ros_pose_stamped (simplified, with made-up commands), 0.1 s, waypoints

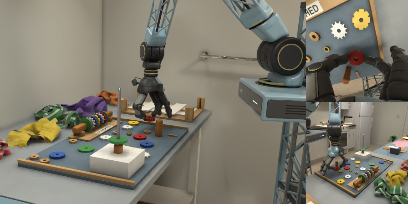R 528 -186 850, 0 0 -100, -67 -75 0, 41, tips 0 -35 158, 30 102 173, 0 29 160, -30 103 173. Camera 495 1294 1243, 1 -98 -22, -100 -2 4
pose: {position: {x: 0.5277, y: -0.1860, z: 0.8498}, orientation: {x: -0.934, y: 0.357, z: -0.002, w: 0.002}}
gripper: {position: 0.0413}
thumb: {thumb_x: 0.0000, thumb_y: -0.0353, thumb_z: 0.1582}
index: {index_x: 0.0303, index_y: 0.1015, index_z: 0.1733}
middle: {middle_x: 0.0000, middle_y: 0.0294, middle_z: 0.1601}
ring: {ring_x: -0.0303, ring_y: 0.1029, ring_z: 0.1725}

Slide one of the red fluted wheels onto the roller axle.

pose: {position: {x: 0.5436, y: -0.1079, z: 0.9027}, orientation: {x: -0.950, y: 0.311, z: -0.001, w: -0.003}}
gripper: {position: 0.0264}
thumb: {thumb_x: 0.0000, thumb_y: -0.0312, thumb_z: 0.1562}
index: {index_x: 0.0303, index_y: 0.0970, index_z: 0.1757}
middle: {middle_x: 0.0000, middle_y: 0.0214, middle_z: 0.1572}
ring: {ring_x: -0.0303, ring_y: 0.0965, ring_z: 0.1753}
